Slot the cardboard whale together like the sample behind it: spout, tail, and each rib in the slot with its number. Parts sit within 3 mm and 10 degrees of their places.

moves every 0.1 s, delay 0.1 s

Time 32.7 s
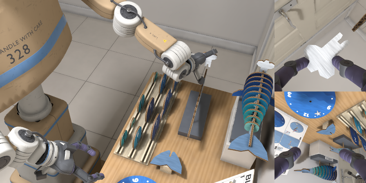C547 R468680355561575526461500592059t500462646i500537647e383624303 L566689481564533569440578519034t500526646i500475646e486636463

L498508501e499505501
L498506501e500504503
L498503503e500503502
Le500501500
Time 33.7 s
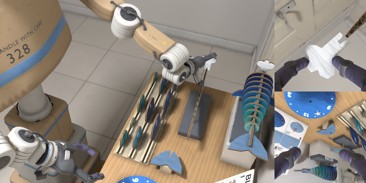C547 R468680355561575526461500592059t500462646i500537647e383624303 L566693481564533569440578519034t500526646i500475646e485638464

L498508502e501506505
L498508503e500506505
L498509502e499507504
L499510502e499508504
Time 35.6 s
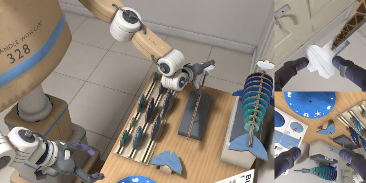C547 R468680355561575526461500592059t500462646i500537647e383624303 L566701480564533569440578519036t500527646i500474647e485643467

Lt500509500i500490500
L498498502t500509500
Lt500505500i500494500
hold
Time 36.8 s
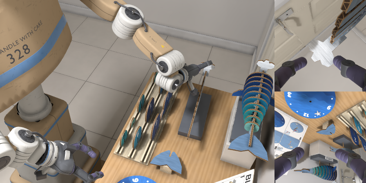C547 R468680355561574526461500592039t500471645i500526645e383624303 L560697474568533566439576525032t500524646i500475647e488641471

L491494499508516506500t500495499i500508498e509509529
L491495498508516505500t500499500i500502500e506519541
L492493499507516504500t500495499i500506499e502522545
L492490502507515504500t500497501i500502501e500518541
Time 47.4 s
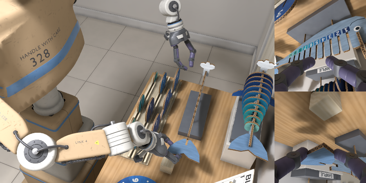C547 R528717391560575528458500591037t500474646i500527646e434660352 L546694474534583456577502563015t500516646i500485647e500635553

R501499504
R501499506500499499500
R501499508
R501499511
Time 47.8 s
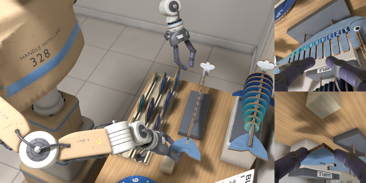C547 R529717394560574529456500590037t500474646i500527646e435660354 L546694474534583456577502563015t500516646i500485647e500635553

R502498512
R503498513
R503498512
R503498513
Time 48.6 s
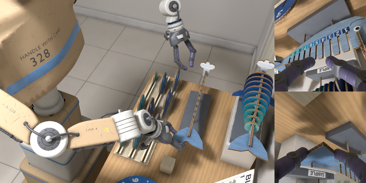C547 R533717404560574529456500590037t500474646i500527646e439660362 L546694474534583456577502563015t500516646i500485647e500635553

R499499501
hold
hold
Rt500510497i500485496
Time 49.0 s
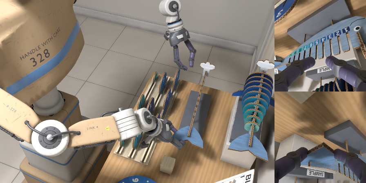C547 R533717405560574529456500590037t500474646i500527646e440660362 L546694474534583456577502563015t500516646i500485647e500635553

Rt500504499i500495499
Rt500499500i500501500
Rt500497500i500503500
Rt500495500i500505500
Rt500489500i500509500
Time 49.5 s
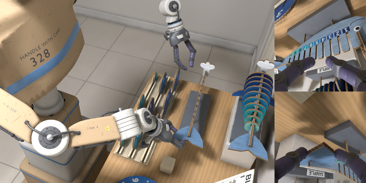C547 R533717405560574529456500590042t500471646i500530646e440660362 L546694474534583456577502563015t500516646i500485647e500635553

R498498500t500491500
Rt500494500i500505500
Rt500499500
hold
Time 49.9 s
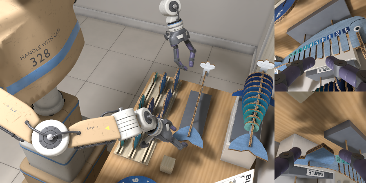C547 R533717405560574529456500590058t500462646i500537646e440660362 L546694474534583456577502563015t500516646i500485647e500635553

hold
hold
hold
hold
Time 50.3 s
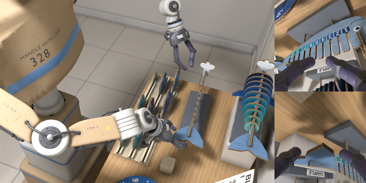C547 R533717405560574529456500590058t500462646i500537646e440660362 L546694474534583456577502563015t500516646i500485647e500635553

hold
hold
hold
R498489499 L495500499500503500500
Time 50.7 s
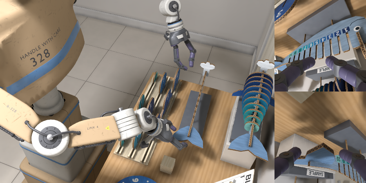C547 R533717405560574529456500590058t500462646i500537646e440660362 L546694474534583456577502563015t500516646i500485647e500635553

R497480497500499500500t500494500i500506500 L492503497500507500500
R490475484501494499500t500484500i500516500 L487506496499511499500
R481476469502488498500 L483509495499515499500
R475478458503484498500 L480511493499518499500
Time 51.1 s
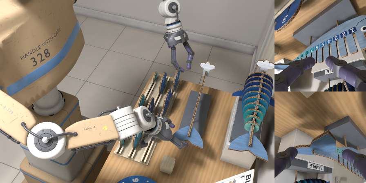C547 R530709399559573535449500586082t500450646i500548647e437656354 L541697472527583451586502551015t500516646i500485647e499636555

R472481454503482498500 L479511492499519500500
R472482452502481497500 L479512493499519500500
R472483452502480497500 L480512494499519500500
R473483455503481498500 L481512494499518499500
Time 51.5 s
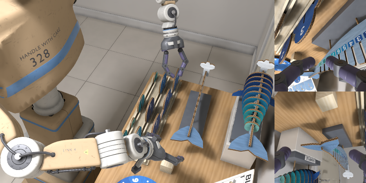C547 R519702379550570552428500570089t500447646i500553646e430649341 L533703469513582444597502525015t500516646i500485647e498639556

R475484459503483498500 L480512493498518499500
R480487468502488498500 L479512493499519500500
R486490480501492499500 L480511493499519500500
R492495490 L481511494499519500500
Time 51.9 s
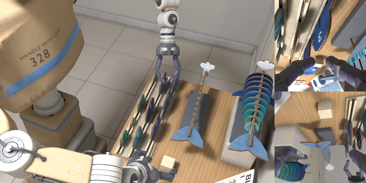C547 R511697365541567562416500555089t500447646i500553646e431639339 L524709465497581441600501497015t500516646i500485647e499642553

R496497498 L481511494499518499500
L481511494499517499500
R496499502500500500500 L482510493499516500500
R497499501 L486507495499513500500
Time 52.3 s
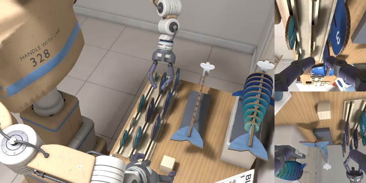C547 R511696364540567563416500554089t500447646i500553646e432638340 L516714462483580442596500472015t500516646i500485647e501644548

L491504497500508500500
L495501499500504500500
hold
hold
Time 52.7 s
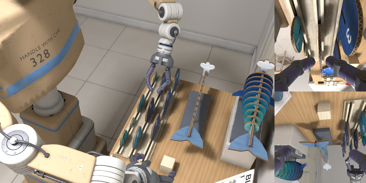C547 R511696364540567563416500554089t500447646i500553646e432638340 L514715461478580444593500464015t500516646i500485647e502644546

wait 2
R496498503
L499499501
R496499503
hold
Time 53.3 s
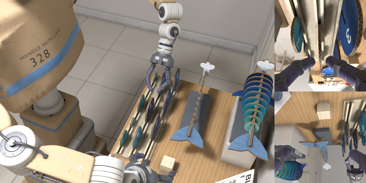C547 R511696364540567563416500554089t500447646i500553646e432639339 L514716462478580444593500464015t500516646i500485647e502644547

hold
hold
L497505495
L495511491
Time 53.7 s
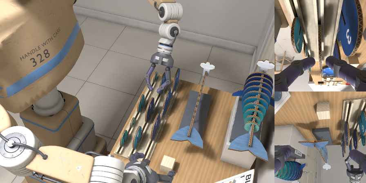C547 R511696365540567563416500554089t500447646i500553646e431639339 L514717461478580444593500464015t500516646i500485647e502645546

L494514489500500499500
L494513490t500494500i500506500
L496508494
L497504497
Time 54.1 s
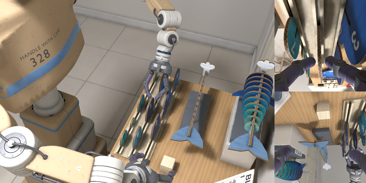C547 R511696365540567563416500554089t500447646i500553646e432639339 L512722457478580444593500464008t500512646i500488647e502648542

Lt500494500i500506500
Lt500494500i500506500
Lt500497499i500505498
Lt500494496i500512494
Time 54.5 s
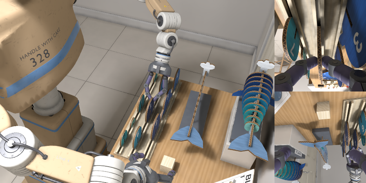C547 R511696365540567563416500554089t500447646i500553646e432639339 L512723457479580444593500464002t500509647i500490648e502649542

L499497500t500489493i500519489
L499490500t500487493i500519489
L499482500500499500500t500486494i500519491
L498474501500495500500t500487494e501487507
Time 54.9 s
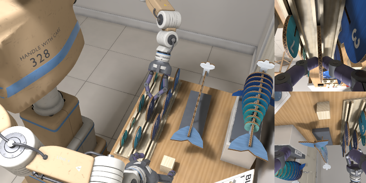C547 R511696365540567563416500554089t500447646i500553646e432639339 L512719456479580444594500465000t500509646i500492646e502647543

L498467501500490500500i500519491
L497461501500485500500
L497459500500483500500
L498458500500482500500
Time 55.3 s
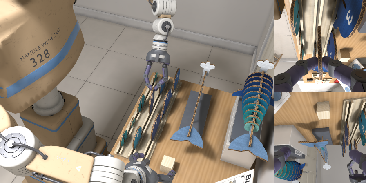C547 R511696365540567563416500554089t500447646i500553646e431639339 L512704457491580441599499484000t500509646i500492647e501641550

L499459501500482501500
L503464504500482501500
L507472507500482500500
L513481511500482500500
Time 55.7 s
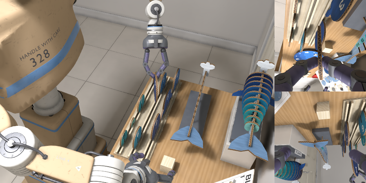C547 R511696365540567563416500554089t500447646i500553646e432639339 L514689458507580440599499511000t500509646i500492647e500635553

L517488513500482500500
L520491516500482500500
L520492516500482500500
L520491516500482500500
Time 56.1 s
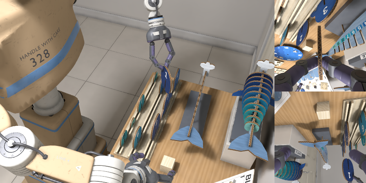C547 R511696365540567563416500554089t500447646i500553646e432639339 L523685465522580444593500537000t500509646i500492647e498632557

L520491516500482500500
L520492515500482500500
L521491516500482500500
L520491515500482500500e502491496
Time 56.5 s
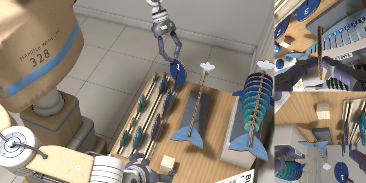C547 R511696365540567563416500554089t500447646i500553646e432639339 L533682472536580452580500560000t500509646i500492647e498631558

L520491516500481499500
L521491515501481499500
Re504499503 L520492514501482500500e505489491
L522495510500482500500e506485488
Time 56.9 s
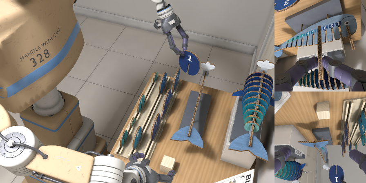C547 R511696365540567563416500554089t500447646i500553646e432639340 L542679479548580463561500579000t500509646i500492647e499626556

L524498506500482499500e509487482
L525502500501483500500e511489476
L524504495500484500500e511487473
L519505494500488499500e509491476
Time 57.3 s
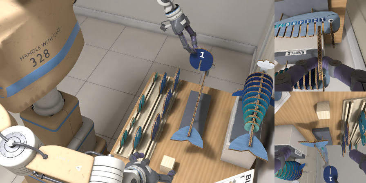C547 R511697365540567563416500554089t500447646i500553646e432639340 L554680480555580476539500592000t500509646i500492647e502621548

L512503495500492499500e507496481
L504501498e504499489
hold
hold
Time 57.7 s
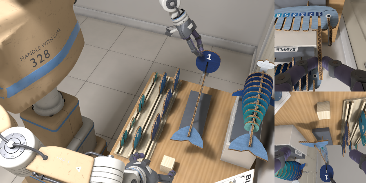C547 R511696365540567563416500554089t500447646i500553646e432639339 L557682479557580481532500595000t500509646i500492647e504619544

hold
L499501500499500499500
L498505500499501498500
L498509501
L498513501
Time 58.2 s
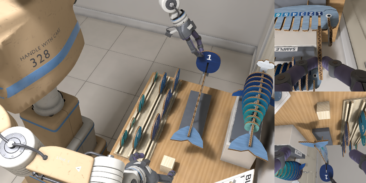C547 R511696365540567563416500554089t500447646i500553646e432639339 L557683479558579480533500594000t500509646i500492647e504621545

L499520500
L499529500
L499534500
L498534500
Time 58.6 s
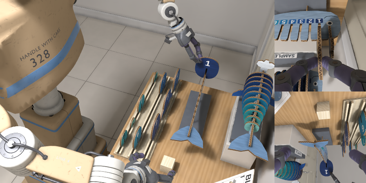C547 R511696365540567563416500554089t500447646i500553646e432639339 L558694479558579480533500594000t500509646i500492647e504628545

L498528500500499499500
L498521500501498499500
L498516499504495498500
L498514498506493498500e508504472
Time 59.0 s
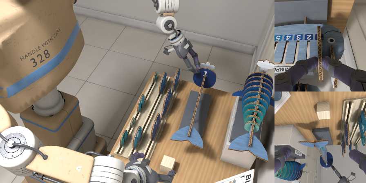C547 R511696365540567563416500554089t500447646i500553646e432639339 L557706479559579482531499595000t500509646i500492647e505633541

L498511498506493498500
L498507499505494498500
L498503500
hold
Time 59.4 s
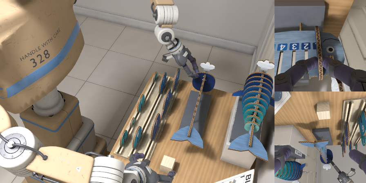C547 R511696365540567563416500554089t500447646i500553646e432639339 L557711478562578494522490597000t500509646i500492646e508634533

hold
Lt500490496i500515493
Lt500497499i500505498
Lt500501500i500499500
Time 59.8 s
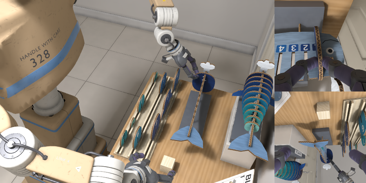C547 R511696365540567563416500554089t500447646i500553646e432639339 L557711479562578494522490597001t500509646i500492646e508634533

Lt500503499i500497500
Lt500504499i500495500
hold
Lt500502500
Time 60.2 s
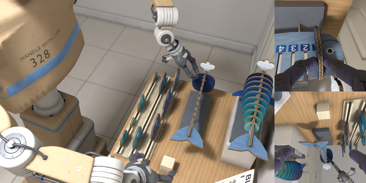C547 R511696365540567563416500554089t500447646i500553646e432639339 L557711479562578494522490597008t500513646i500488647e508634533

hold
Lt500501501i500499500
hold
Lt500501500
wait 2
L494492501
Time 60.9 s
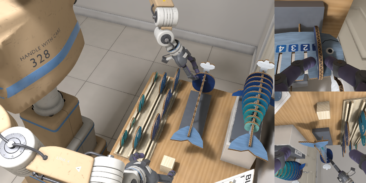C547 R511696365540567563416500554089t500447646i500553646e432639339 L557711479562578494522490597013t500515646i500486647e508634533

L488486501t500501500i500499500
L484484499500504500500
L482487495500509500500
L483494492499513501500
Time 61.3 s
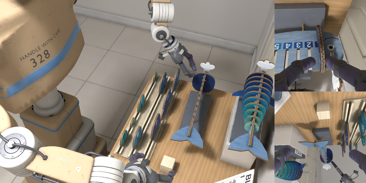C547 R511696365540567563416500554089t500447646i500553646e432639339 L551706478562578490528490596014t500516646i500485647e507632535

L486499489499516501500
L488502488499518501500
L487502487499519501500
L486502487498519501500
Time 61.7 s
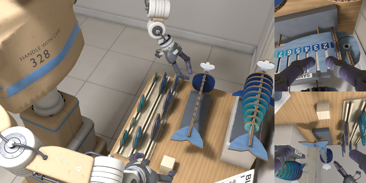C547 R511696365540567563416500554089t500447646i500553646e432639339 L546706472556579474551492586015t500516646i500485647e505633542

L486502487498519501500
L487502488498518500500
L487502487498518500500e497500509
L487502487498518501500e498499506
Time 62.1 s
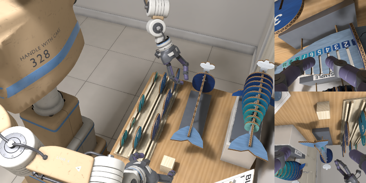C547 R511696365540567563416500554089t500447646i500553646e432639339 L541708466546578459572494569015t500516646i500485647e503635548

L488501487499519501500e498504503
L487502487499519501500e499505502
L487502487498518501500e500503499
L488502487498518500500
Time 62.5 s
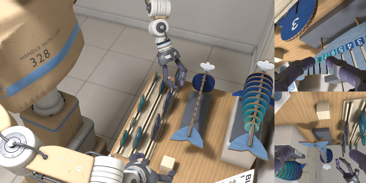C547 R511696365540567563416500554089t500447646i500553646e432639340 L536709460532578446588496548015t500516646i500485647e502636549

R497498501 L488502487499518500500
L487502487499518501500
L487502487499518501500
L488502487499518501500
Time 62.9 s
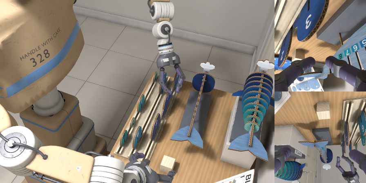C547 R511696365540567563416500554089t500447646i500553646e432639340 L531711454516577438597498523015t500516646i500485647e503636547

L487502486499518501500
L487503487499518501500
L488503487499518501500
L488502486499518501500
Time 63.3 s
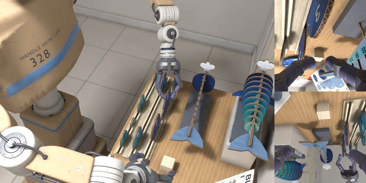C547 R511696365540567563416500554089t500447646i500553646e432639339 L525713447498576435600499496015t500516646i500485647e505637540

L488501486499518500500
L488501487499517500500
L489501488499515501500
L492501491499511501500
